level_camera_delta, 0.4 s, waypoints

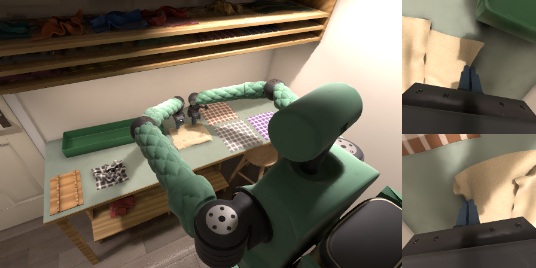R -11 1006 1210, -3 100 5, 45 6 -89, 2. L -121 1005 1161, -3 100 5, -44 -6 89, 2. Base. Camera 1045, 3 68 74, 100 -4 0

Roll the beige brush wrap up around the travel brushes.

R501498499500500501504 L501497498500500501504 B500500500
